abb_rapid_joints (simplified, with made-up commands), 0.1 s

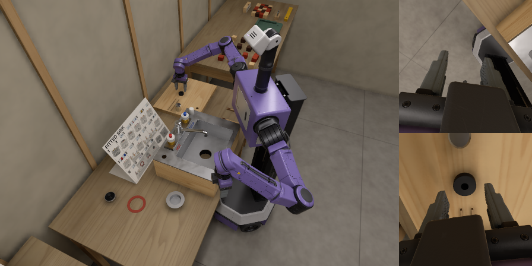R joints 65 96 92 94 69 79 -87, 376 -579 82, 0 0 -100, -88 47 0, 56. L joints 153 101 53 128 -14 -157 100, 340 398 327, 0 0 -100, 0 -100 0, 51. Torso joints 764. Base. Camera 540 917 1323, -13 -64 -76, -98 20 0
T_ROB_R: MoveAbsJ [64.6,96.1,92.3,94.0,68.9,79.2,-86.8], v10, fine, tool0;
T_ROB_R: g_MoveTo 55.7;
T_ROB_L: MoveAbsJ [153.0,100.8,53.1,127.8,-14.3,-156.6,100.0], v10, fine, tool0;
T_ROB_L: g_MoveTo 51.0;
Set_torso [764.5];
Set_base [0.0,0.0,0.0];

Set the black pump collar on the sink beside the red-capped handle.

T_ROB_R: MoveAbsJ [64.5,95.8,92.1,93.7,68.5,79.0,-87.0], v30, fine, tool0;
